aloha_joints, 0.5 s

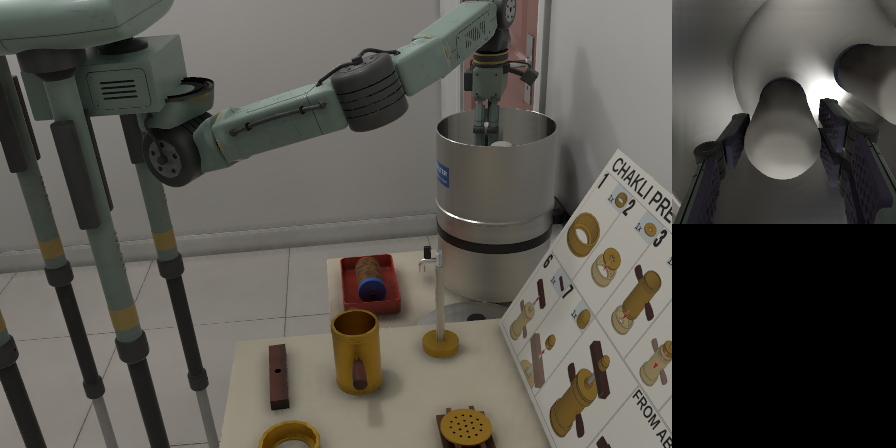R joints 27 107 -85 81 -74 98 76, 775 151 277, 0 0 -100, -34 -94 0, 56. Torso joints 600. Base. Camera 542 -1100 744, -6 89 -45, 100 2 -8
[0.469, 1.866, -1.482, 1.415, -1.292, 1.702, 1.319, 0.47, 0.600, 0.000, 0.000, 0.000]

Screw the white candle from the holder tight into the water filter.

[0.465, 1.809, -1.416, 1.418, -1.357, 1.756, 0.273, 0.47, 0.600, 0.000, 0.000, 0.000]
